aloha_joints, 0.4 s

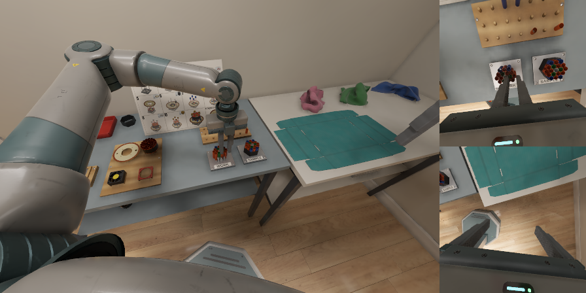R joints -9 126 18 115 125 -82 31, 447 -434 264, 0 0 -100, 0 -100 0, 128. L joints 99 26 -98 117 -85 83 -66, 503 63 65, 0 0 -100, 41 -91 0, 20. Torso joints 610. Base. Head 11 49. Camera 131 13 512, 64 12 -75, 19 -98 0
[1.724, 0.453, -1.704, 2.035, -1.479, 1.452, -1.154, 0.16, -0.155, 2.192, 0.320, 2.002, 2.181, -1.425, 0.537, 1.00, 0.610, 0.000, 0.000, 0.000, 0.189, 0.851]

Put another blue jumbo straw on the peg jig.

[1.740, 0.461, -1.691, 2.010, -1.456, 1.467, -1.188, 0.16, -0.155, 2.192, 0.320, 2.002, 2.181, -1.425, 0.537, 1.00, 0.610, 0.000, 0.000, 0.000, 0.188, 0.851]
